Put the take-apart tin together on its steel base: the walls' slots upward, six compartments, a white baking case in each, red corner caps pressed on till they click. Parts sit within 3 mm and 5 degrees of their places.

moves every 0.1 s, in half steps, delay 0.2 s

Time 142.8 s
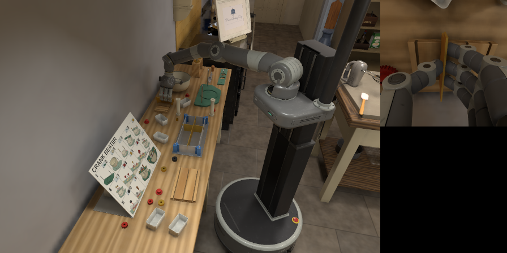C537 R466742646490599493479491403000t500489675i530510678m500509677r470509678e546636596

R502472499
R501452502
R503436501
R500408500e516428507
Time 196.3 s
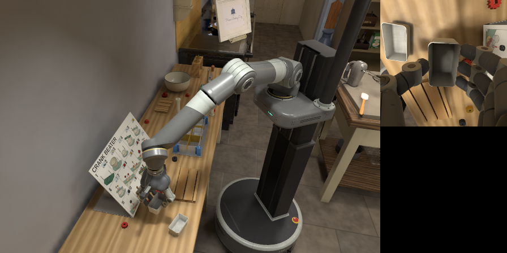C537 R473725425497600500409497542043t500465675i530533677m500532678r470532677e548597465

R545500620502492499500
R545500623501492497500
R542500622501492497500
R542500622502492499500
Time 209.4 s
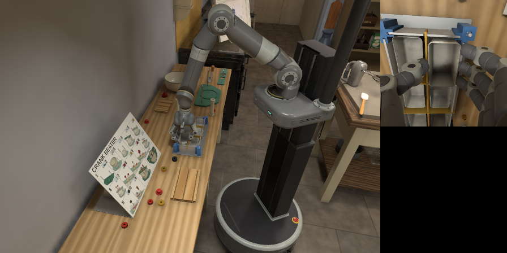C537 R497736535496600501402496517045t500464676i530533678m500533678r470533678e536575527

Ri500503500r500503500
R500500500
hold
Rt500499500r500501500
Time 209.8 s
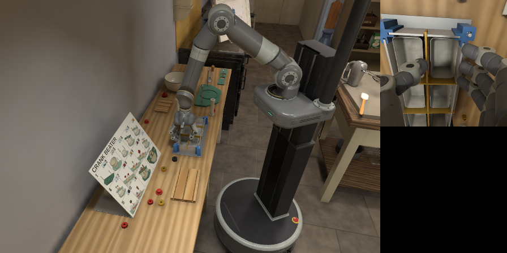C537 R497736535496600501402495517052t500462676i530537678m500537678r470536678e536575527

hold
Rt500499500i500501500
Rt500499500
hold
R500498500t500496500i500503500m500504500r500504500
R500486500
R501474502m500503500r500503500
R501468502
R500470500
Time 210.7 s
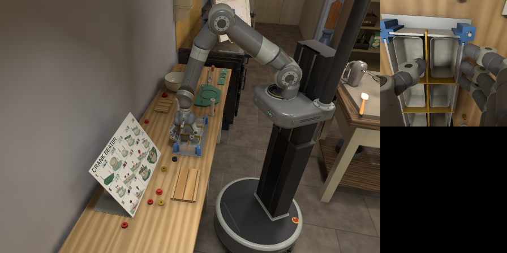C537 R497734535495600501402495517058t500458676i530539678m500540678r470540678e537572527

R500482500
hold
hold
hold
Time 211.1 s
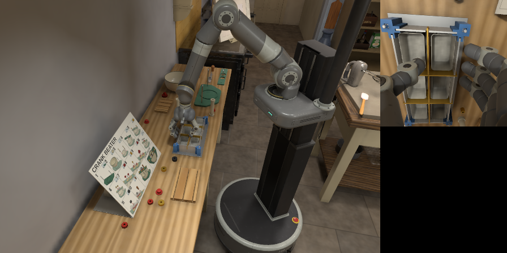C537 R497729535495600501402495517059t500458676i530540678m500540678r470540678e540569526

hold
R495500484500504500500t500504500i500496500m500496500r500496500
R489500462500510500500t500512500i500488500m500488500r500488500
R477500432500516500500
R468500405500522500500t500502500i500499500m500499500r500499500
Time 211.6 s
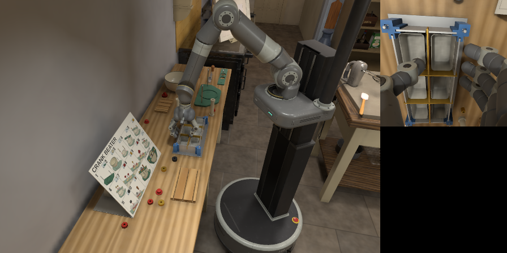C537 R496729533496600501402495519056t500459676i530538678m500539678r470539678e540570523

R462500387500526500500t500509498i500496499m500496499r500496499
R461500379500528500500t500501500i500499500m500499500r500499500
R461500379500530500500t500510498i500493499m500493499r500493499
R459500380501530502500t500516495i500491498m500491498r500491498
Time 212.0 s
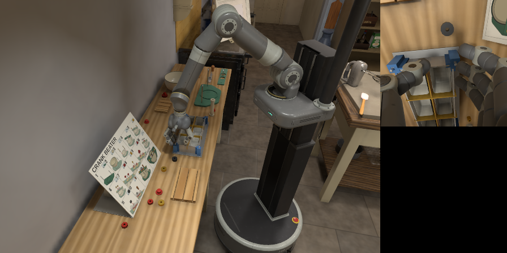C537 R489729512496600502407496536040t500468675i530531677m500531678r470531678e540574503

R459502380501528502500t500501500i500500501m500500501r500499500
R460506377500528500500t500506499i500497500m500497500r500497500
R460516381498528501500t500492503i500503501m500503501r500503501
R461528386499528503500r500502501
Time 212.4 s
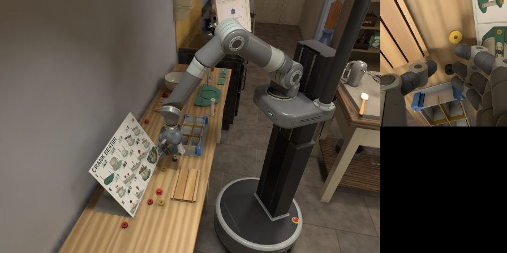C537 R480729484497600503418496557025t500477673i530525677m500525677r470525677e543583482

R466540394499526503500i500502501
R469548407498522501500
R478542436498514501500
R488528465498508501500
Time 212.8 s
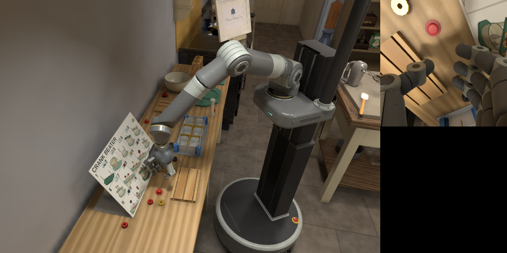C537 R472736460497600504431495572032t500472675i530527678m500527678r470527678e543600468

R493512488
R497504499
hold
hold
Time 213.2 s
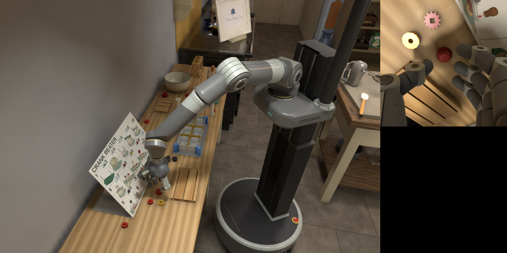C537 R469741452497600503436496576033t500471675i530527678m500527678r470527678e542606466

R501516502
R499534503
R498542501
R499534498
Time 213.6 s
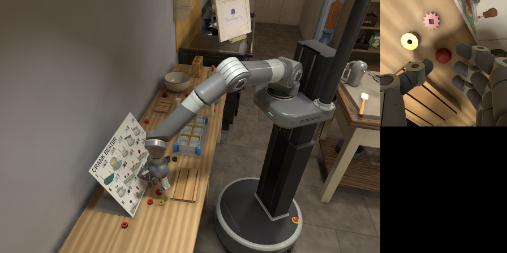C537 R469744453497600503435496576033t500471675i530527678m500527678r470527678e542609466

R500520500
hold
hold
R501502502t500503500i500495500m500497500r500496500
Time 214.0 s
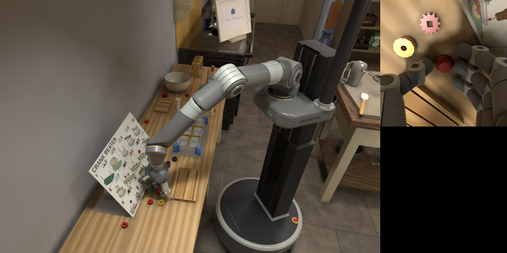C537 R469750453497600503435496576033t500471675i530527678m500527678r470527678e540612466

Rt500511500i500489500m500489500r500489500
Rt500504499i500497499m500498500r500498499
Rt500513496i500494497m500494498r500494498
Rt500520492i500489496m500490497r500490497
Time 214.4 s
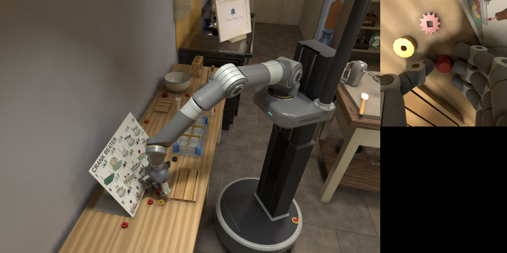C537 R469750453497600503435496576024t500475676i530521678m500522678r470522678e540612466

Rt500521492i500488497m500488497r500488497
Rm500487497
Rt500514495i500495499m500483495r500494499
Ri500497499m500481493
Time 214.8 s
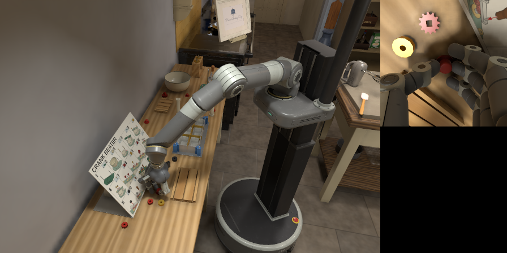C537 R469750453497600503435496576016t500484673i530513675m500523678r470514676e540612466

Rt500513495m500480493
Rt500513495i500498500
R500498500t500511496i500499501m500481494
R500486500i500500501
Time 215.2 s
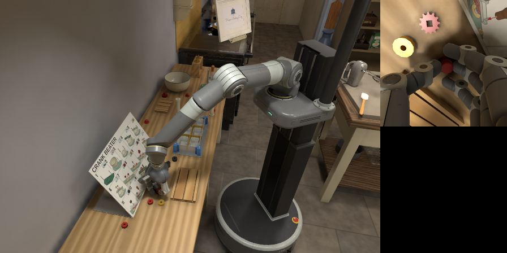C537 R469750453497600503435496576015t500485673i530508674m500524679r470508675e541612466

R500468500500502500500t500509497i500501501
R500436500t500508497m500484495r500501500
R501412506t500507498i500502501m500485496r500502501
R507414524500504500500t500506498i500502501m500486496
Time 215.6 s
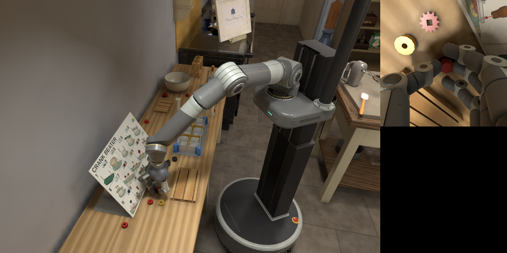C537 R469745453497600503436496577016t500485674i530507675m500524679r470508674e542606466

R516434549502512499500t500505499i500503501r500503502
R523462580502520499500t500505498m500487496
R530486603499526498500t500504499i500502501m500488497r500502501
R533498616499528498500t500503499i500502501m500489497r500502501
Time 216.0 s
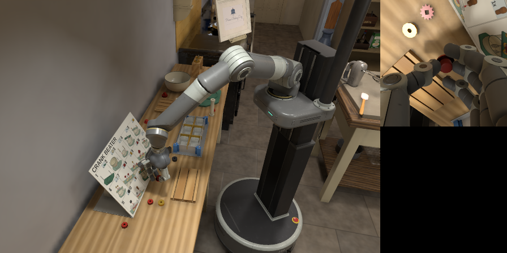C537 R472728460497600504441495581016t500483675i530509676m500523679r470510676e546591470

R534500617502528499500i500502501m500490497r500502500
R536500616502528499500t500502499i500502501r500502501
R536500616500528500500i500502500m500491497r500502500
R534500617500528500500t500502499i500502500
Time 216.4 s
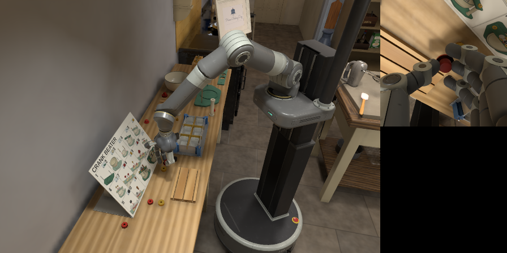C537 R479728486498600504459496591017t500482675i530512677m500522679r470512677e545583480

R533500616502528499500t500504499i500501500m500490497
R532502610502526499500t500506498r500499500
R529506597501524497500t500508497i500498499m500489496
R519514566499516498500t500509497
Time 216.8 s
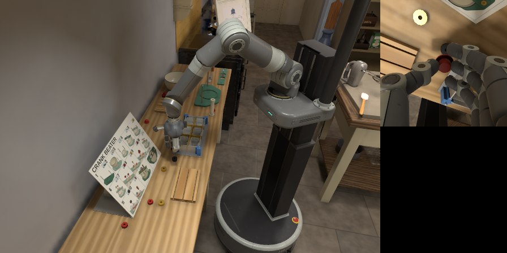C537 R487728511498600504480496598017t500480676i530513677m500521679r470514677e541578492

R509518534500508500500r500499499
R505512511t500508497i500499500
hold
Rt500506498
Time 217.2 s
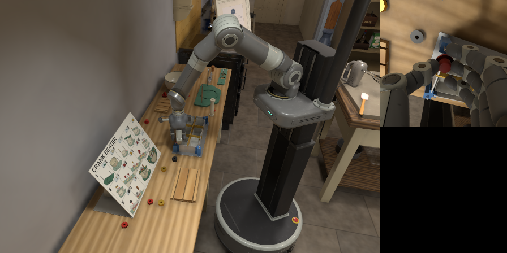C537 R490731524499600504490496599016t500482675i530512676m500521679r470512676e538578498

hold
R498500501
R490502499
R480504498
